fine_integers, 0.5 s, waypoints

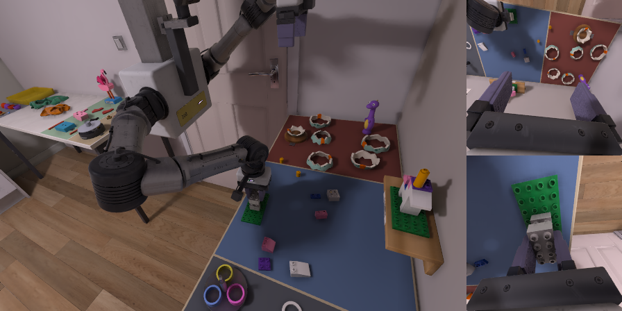R 464 -247 54, 0 0 -100, -100 -10 0, 30. L 523 -46 467, 0 0 -100, 5 100 0, 94. Base. Camera 681 -679 601, -42 66 -62, 89 43 -15
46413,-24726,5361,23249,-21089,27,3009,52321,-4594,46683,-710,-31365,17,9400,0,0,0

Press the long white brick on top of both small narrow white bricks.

46397,-24731,4642,23098,-21263,16,0,52351,-4556,46631,-709,-31364,17,9400,-32,0,-1
